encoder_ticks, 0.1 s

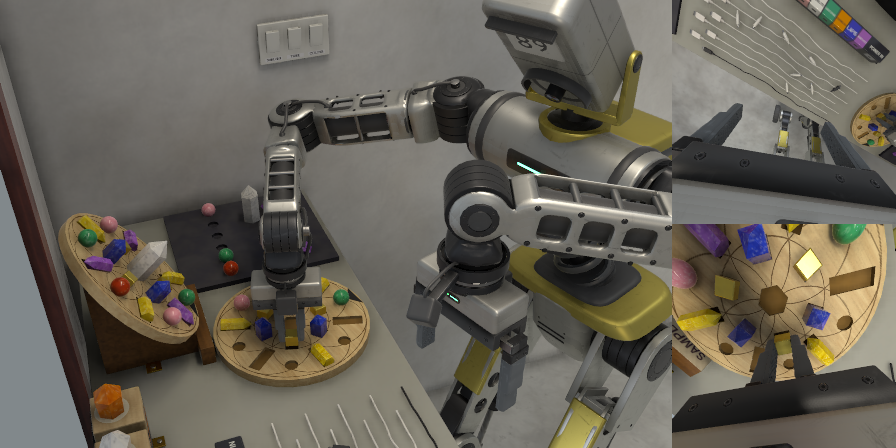R joints 74 52 -86 106 -102 85 -1, 420 -224 844, -1 0 -100, -82 57 1, 20. L joints 128 38 -109 83 -62 99 -137, 470 210 1130, 0 0 -100, 0 -100 0, 110. Torso joints 387. Base. Camera 931 624 1728, -49 -67 -56, -80 60 -3
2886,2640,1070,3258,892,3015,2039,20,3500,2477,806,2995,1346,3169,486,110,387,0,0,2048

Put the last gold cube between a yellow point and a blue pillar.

2881,2641,1069,3254,888,3010,2035,0,3500,2477,806,2995,1346,3169,486,110,387,0,0,2048
